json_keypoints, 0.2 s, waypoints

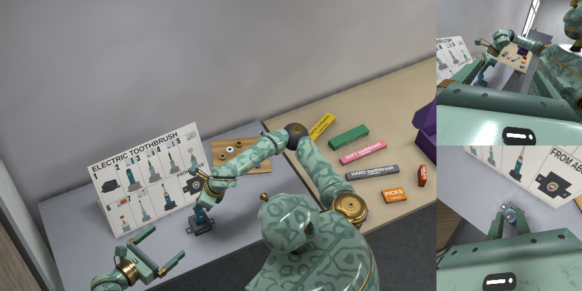R 528 -37 144, 40 19 -89, 44 -90 0, 26. L 409 203 343, -3 -100 -7, -100 3 2, 110. Base. Camera -254 666 1729, 44 -46 -77, -74 -67 -2
{"right": {"points": [479.1, -60.1, 251.5, 517.6, -16.3, 144.1, 537.6, -57.5, 144.2]}, "left": {"points": [413.2, 322.7, 351.6, 344.3, 205.0, 344.5, 474.2, 201.0, 341.8]}, "base": [0.0, 0.0, 0.000]}

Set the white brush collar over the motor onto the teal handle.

{"right": {"points": [482.1, -65.0, 280.4, 519.3, -21.3, 172.6, 539.6, -62.3, 172.7]}, "left": {"points": [413.0, 322.7, 351.8, 344.2, 205.0, 344.6, 474.1, 201.0, 342.0]}, "base": [0.1, 0.1, 0.000]}
